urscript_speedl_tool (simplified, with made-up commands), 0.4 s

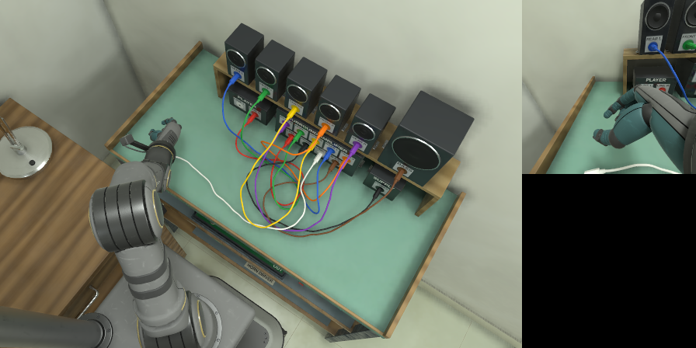R -253 955 520, -53 66 53, 72 2 69, 13, tips 12 21 104, 13 57 105, 6 36 62. Base. Camera 1062, 0 92 38, 100 0 0

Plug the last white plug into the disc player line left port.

speedl(in_tool([-0.066, -0.051, 0.092, 0.52, 0.04, -0.43]), a=5)
rq_move(214)
set_thumb([0.000, 0.000, 0.000])
set_index([0.000, 0.000, 0.000])
set_middle([0.000, 0.000, 0.000])
set_base([0.000, 0.000, 0.000])
